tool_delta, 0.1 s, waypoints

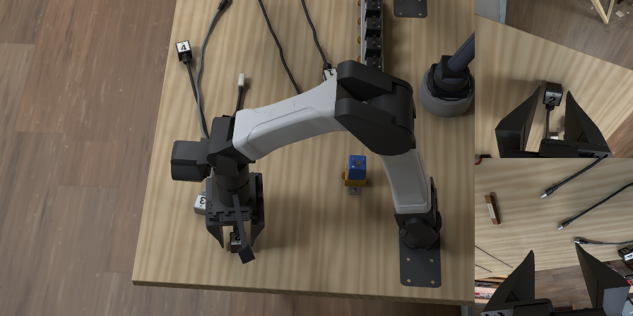R -27 1162 1224, 2 100 0, -7 0 -100, 75. L -58 1261 588, 1 100 -6, -100 0 -3, 48. Camera 1281, -4 86 52, 100 5 0

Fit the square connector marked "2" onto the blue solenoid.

R500500500 L500499500500500500483
